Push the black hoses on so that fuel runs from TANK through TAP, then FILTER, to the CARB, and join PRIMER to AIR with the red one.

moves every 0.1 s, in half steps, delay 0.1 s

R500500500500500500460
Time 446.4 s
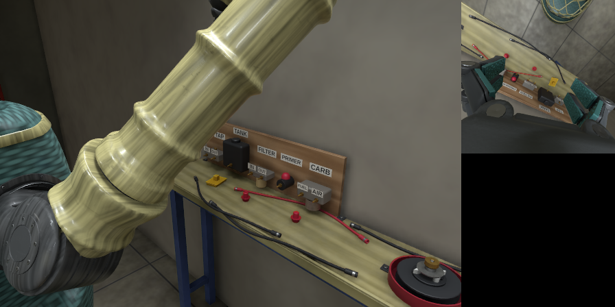C521 R497540473500600500415500553112e531479358

R497506500500496497460
R494516501498490496460
R490530500494482491460
R486546499493474485469
R483562500495468484500e498502530
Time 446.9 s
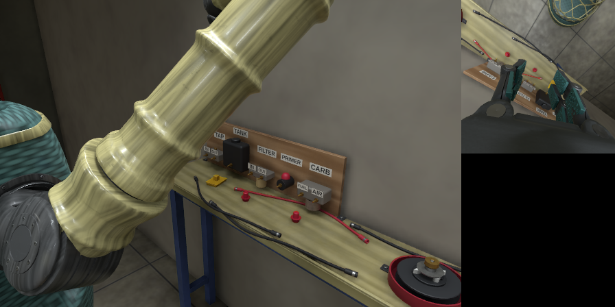C521 R495547473507600497409507541038e530478362

R480574497495466484500e501506533
R480582497496468482500e496504536
R478582499497468480500e493502537
R477580501499466482500e492504539
R477580501500466483500e491502540
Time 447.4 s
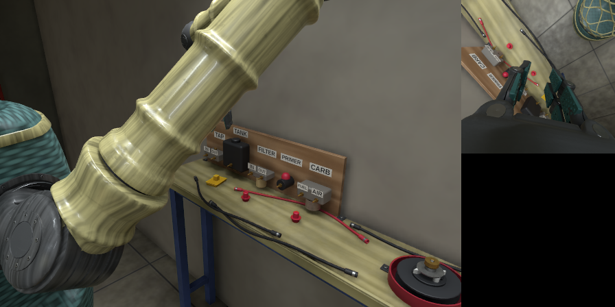C521 R489568473525597499404525511038e529479372

R478580499500468483500e489502542
R478580499501468481500e488502543
R477580501504468481500e485504544
R477580501505468484500e485506548
R478580499505466484500e483506550
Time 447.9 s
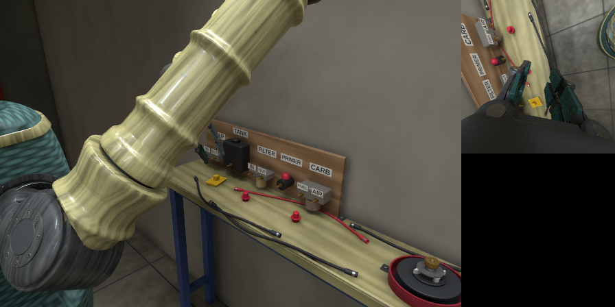C521 R484589473539592509410540485038e526480382

R478580499506466482500e483508554
R480582503507468483500e484514560
R485582507509468484500e485520561
R492578507511468485500e492526559
R499572509511468485500e500532554
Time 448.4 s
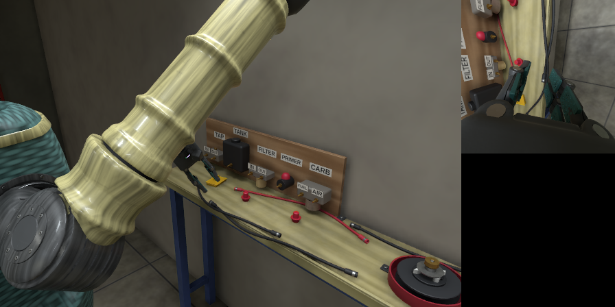C521 R479611474548583528426556462038e521483398

R503562510509472487500e506536546
R507552510509480491500
R509538509505488496500
R508528506
R505516506
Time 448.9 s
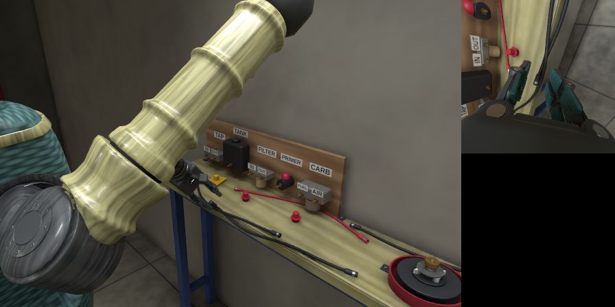C521 R481626477548577543440564453038e522492409

R502506504
hold
hold
R500502500500500500497
R504512505
R506524512
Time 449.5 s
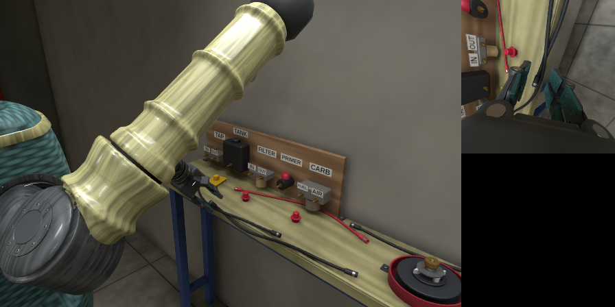C521 R481628477548577543440564453036e522494411

R511536518
R516542522
R514532518
R512518511
R506508505
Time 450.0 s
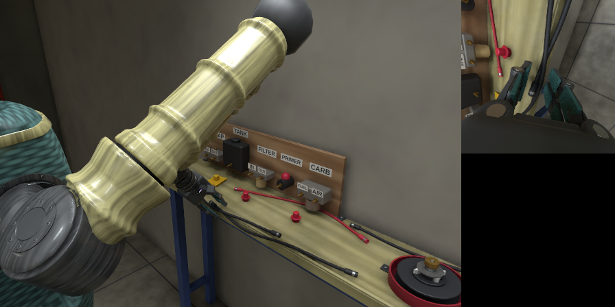C521 R485637482548577543439564453035e524501417

hold
hold
R497498500501500498475
hold
hold
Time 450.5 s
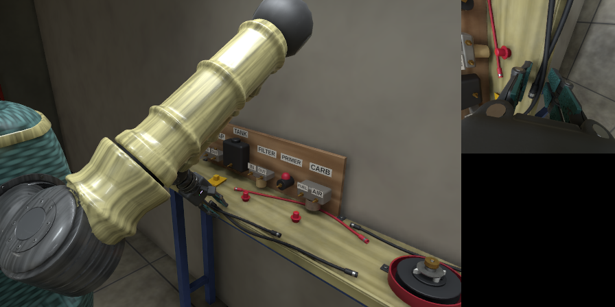C521 R485637482548576543440565453026e524501417

hold
hold
hold
hold
hold
hold
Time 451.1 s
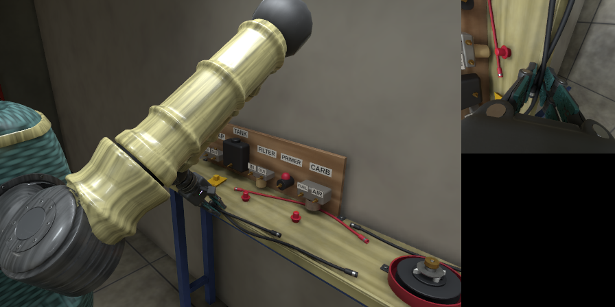C521 R485637482548576543440565453017e524501417

hold
hold
hold
hold
hold
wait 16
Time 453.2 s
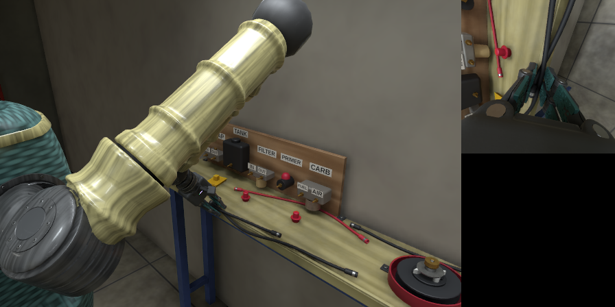C521 R485637482548576543440565453017e524501417

hold
hold
hold
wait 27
R502488501499500502500e507496488
R500476503498498503500
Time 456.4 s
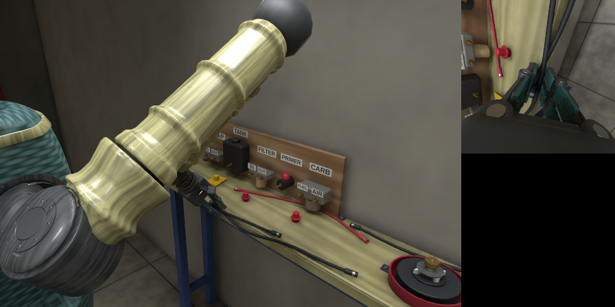C521 R485637482548576543440564453017e524501416

R500468503492496507500
R502466504486496512500
R505464511481494519500
R508466516479492522500
R511470523478490524500e521490454
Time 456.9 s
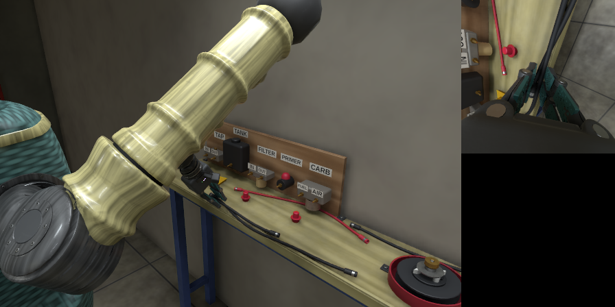C521 R486629484539584537436554445017e526494407

R513478529476490522500e524504468
R518488533476492522500e526520484
R517496535476492522500e531534495
R517504535476492522500e535548506
R516514532476492520500e533556516
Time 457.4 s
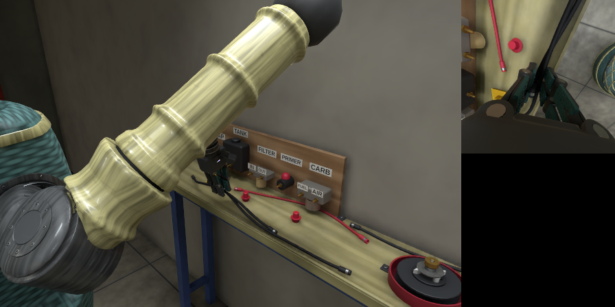C521 R490624492517597519433526431017e532497400

R514522525477492518500
R509528519481492516500
R505534511487494511500
R501538506494498505500
R499534504
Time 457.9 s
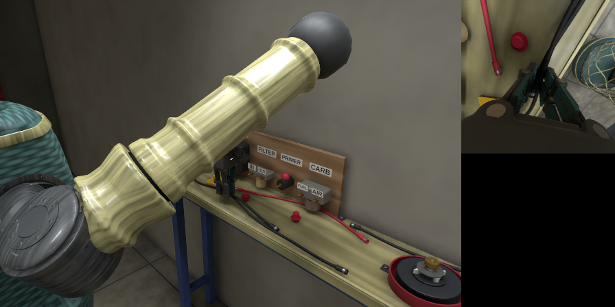C521 R493631498501600501435501424017e539511405

R500524503
R500512500
hold
hold
R500500500
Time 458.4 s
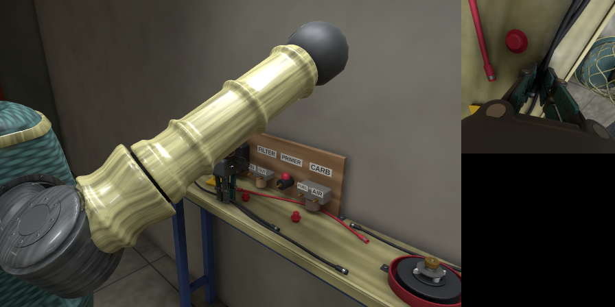C521 R494637498500600500435500424017e539514408

hold
hold
hold
hold
hold
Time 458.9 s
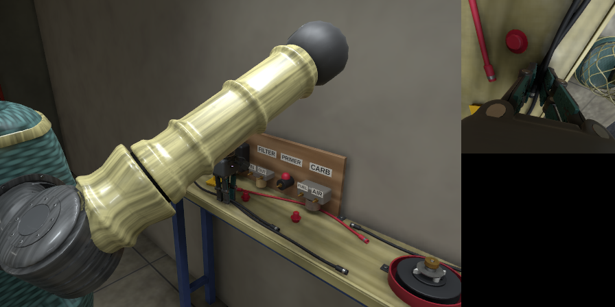C521 R494637498500600500435500424017e539514408

hold
hold
hold
R500500500500500500510
R500500500500500500509
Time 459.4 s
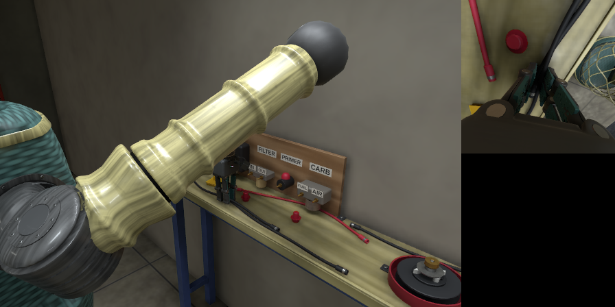C521 R494637498500600500435500424017e539514408

hold
hold
R498490499e505500494
R497474498e504494488
R489464509500502500500
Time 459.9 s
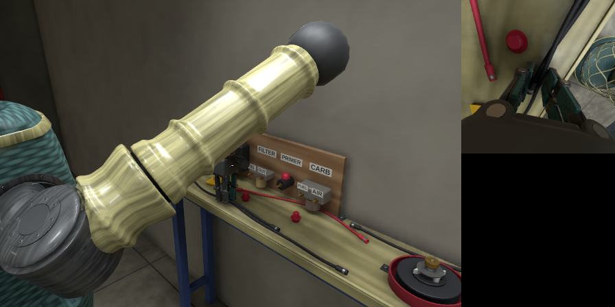C521 R494635498500600500435500424027e539514408

R475460531500504500500
R460470552500508500500
R447484566500516500500e456496560
R441494571500520500500e449504569
R439498574500522500500e445506572
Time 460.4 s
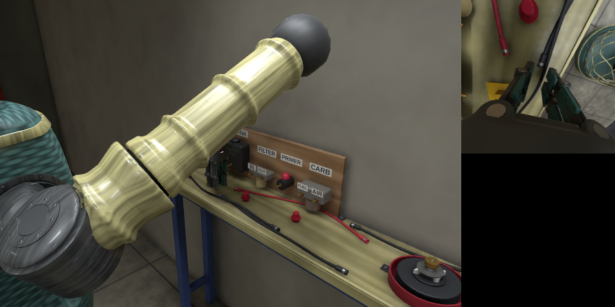C521 R482628512500600500427500431027e530511419

R437498573500522500500e442506569
R437498573501522498500e442508566
R439500570501520498500
R442498569502518501500
R448496564502512501500
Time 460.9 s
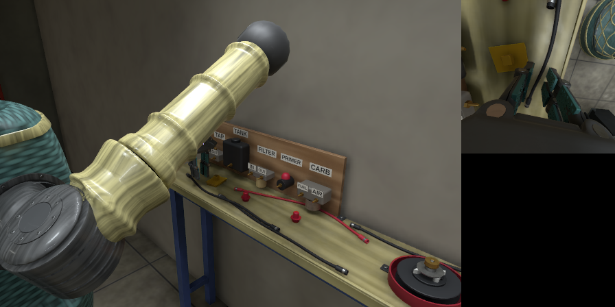C521 R467627530500600499416500446027e516513434

R455498551e459516539
R466496540503502500500e472516529
R478494526
R488492513
R494496505500500500500
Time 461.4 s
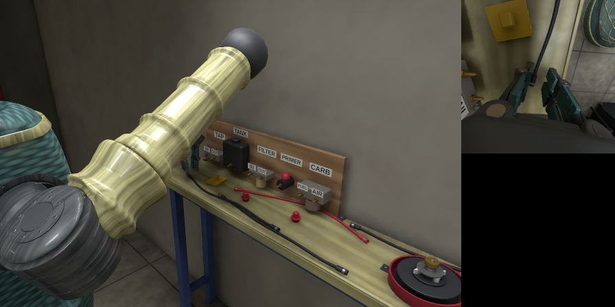C521 R458626542500600500414500449027e506516444

hold
hold
hold
R502512504500498500500
R504526508500496500500
R503544510500496500500
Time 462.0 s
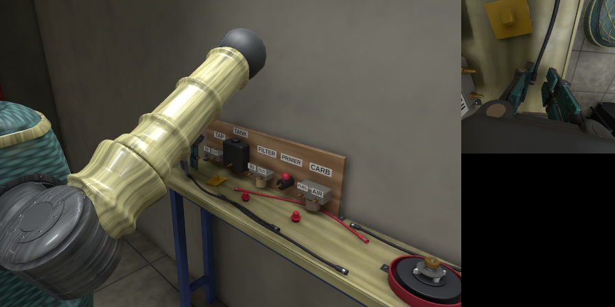C521 R458628543500600500414500448027e505518446

R502550507500496500500
R500542503
R500526500e505518506
R500512500
R500504500500500500490
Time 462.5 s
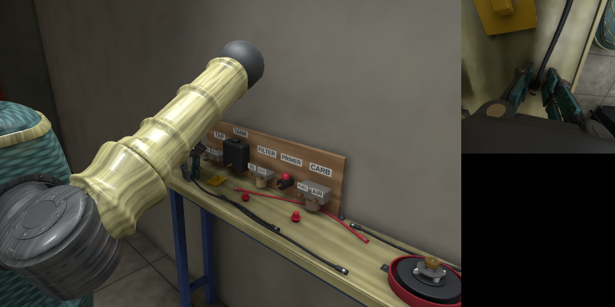C521 R458637544500600500415500447027e505523449

R500504500500500500490
R498504499500500500479
hold
hold
hold
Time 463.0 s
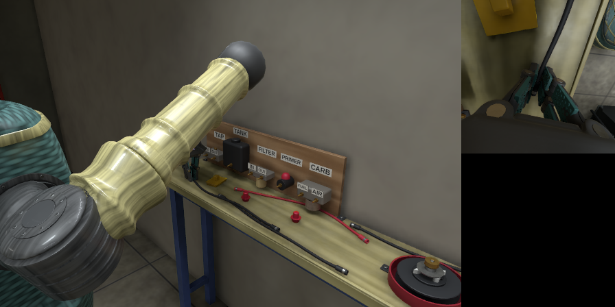C521 R458637544500600500415500447012e505524448

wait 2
R497490500
R497476500
R499460502500508500500
R500454500500518500500
R500450500500528500500
R499446502500534500500e489466487
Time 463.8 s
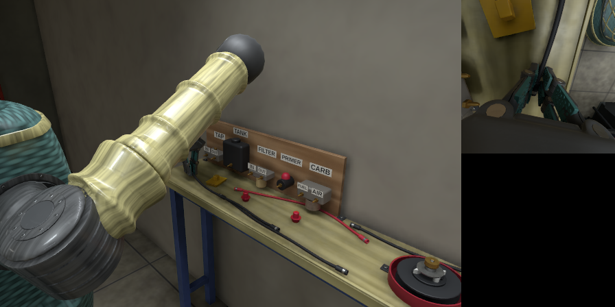C521 R458630544500600500412500452012e504519447

R497442500500536500500e489468487
R499440502500536500500e487464488
R499440504498536499500e484464488
R500442507498536499500
R505448514499536502500
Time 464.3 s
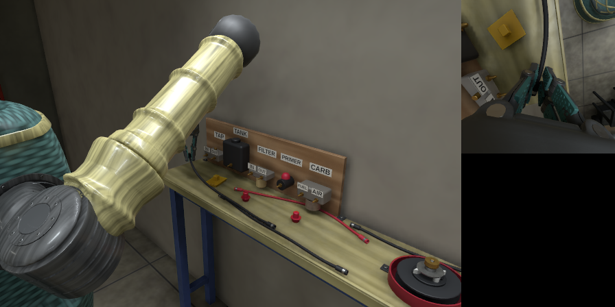C521 R458614545500600500401501484012e501509443

R512454524500536500500
R518482533500536500500
R516510539500536500500
R510534534500538500500
R502544524501538498500e482524524
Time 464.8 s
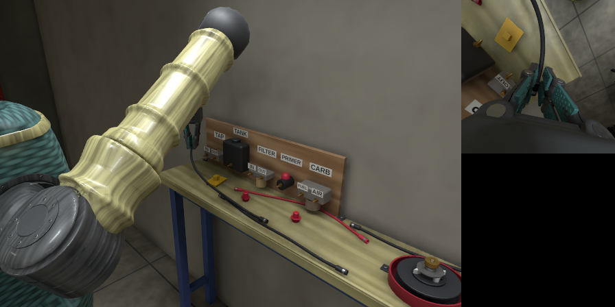C521 R461607551500600499402500519012e495506445

R495546514501536498500
R495540511501536498500
R492536507500536500500
R492532504500536500500
R498524503500536500500
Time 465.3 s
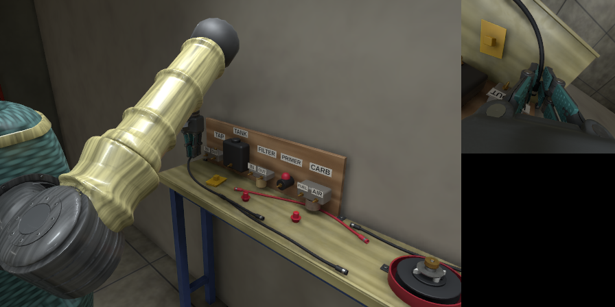C521 R460618556500600500414500552012e489511451

R496518505500534500500
R496512502501526498500
R497510500501516498500e498502503
R500504500502508501500e504504501
Re503502500
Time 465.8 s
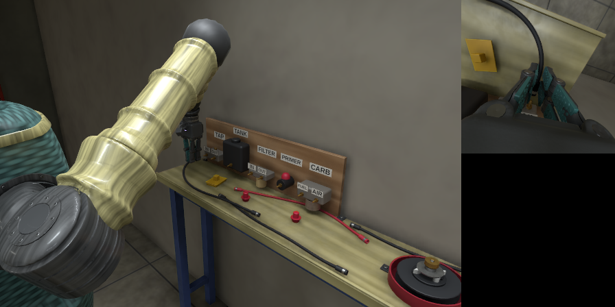C521 R459623557501600500431501573012e485512453

R500498500500500500500
R497498500
hold
hold
hold
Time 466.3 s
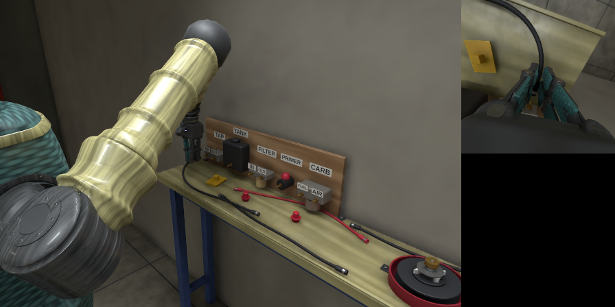C521 R459624557500600500432500573012e485512453

R502500507
R508500513
R511500515
R512498514
R512498514
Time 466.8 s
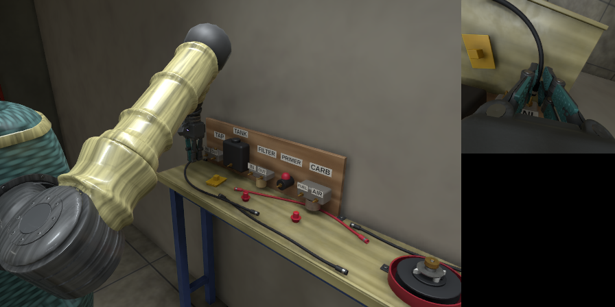C521 R462624560500600500432500573012e485514454

R512500514
R513500512
R514500515
R517500517504498498500
R517500520
